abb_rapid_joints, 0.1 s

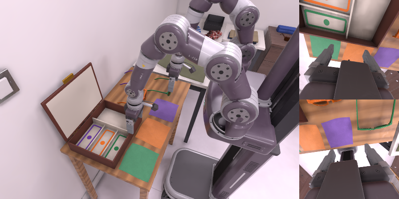R joints -16 17 28 122 0 13 16, 332 -112 166, 0 0 -100, 0 -100 0, 94. L joints -1 36 24 101 0 19 1, 433 184 117, 0 0 -100, 0 -100 0, 94. Torso joints 745. Base. Camera 212 678 813, 22 -68 -70, -93 -35 5
T_ROB_R: MoveAbsJ [-15.6,17.4,27.6,122.0,-0.1,13.0,15.7], vmax, fine, tool0;
T_ROB_R: g_MoveTo 94.0;
T_ROB_L: MoveAbsJ [-0.9,35.7,24.2,100.9,0.0,19.2,0.9], vmax, fine, tool0;
T_ROB_L: g_MoveTo 94.0;
Set_torso [744.5];
Set_base [0.0,0.0,0.0];

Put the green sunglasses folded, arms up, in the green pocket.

T_ROB_R: MoveAbsJ [-15.6,17.1,27.7,122.3,-0.1,12.7,15.7], vmax, fine, tool0;
T_ROB_L: MoveAbsJ [-1.0,35.4,24.4,101.2,0.0,18.9,1.0], vmax, fine, tool0;
Set_base [26.9,10.6,-0.8];
